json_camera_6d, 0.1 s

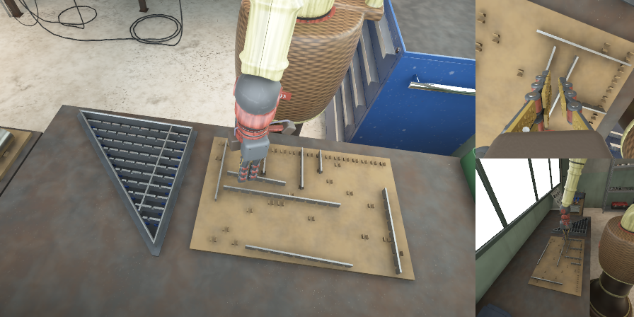R 20 35 734, -6 55 83, -25 -82 52, 12. Camera 714, 4 -56 -83
{"arm": {"position": [0.020, 0.035, 0.734], "rotation": [-0.968, 0.175, -0.180, -0.245, -0.816, 0.524], "gripper": 0.012}}

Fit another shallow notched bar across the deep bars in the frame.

{"arm": {"position": [0.076, 0.054, 0.727], "rotation": [-0.999, -0.036, -0.026, 0.016, -0.827, 0.561], "gripper": 0.013}}
